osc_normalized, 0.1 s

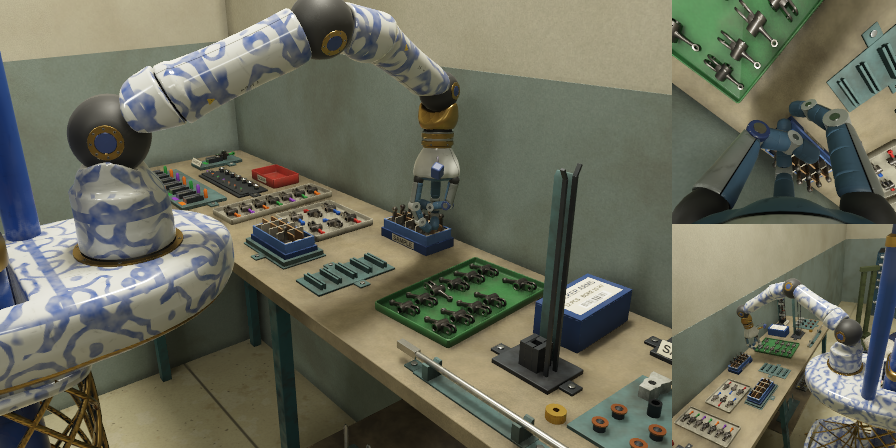R 615 -81 87, -12 -11 -99, -29 95 -7, 24, tips 0 29 102, 13 8 147, -14 8 147. Base. Camera -178 -898 539, 53 77 -37, 81 -58 -4

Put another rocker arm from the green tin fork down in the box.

[0.072, -0.087, -0.017, -0.017, -0.080, -0.135, 0.67, 0.000, 0.000, 0.000, 0.000, 0.000, 0.000, 0.000, 0.000, 0.000, 0.000, 0.000, 0.000]
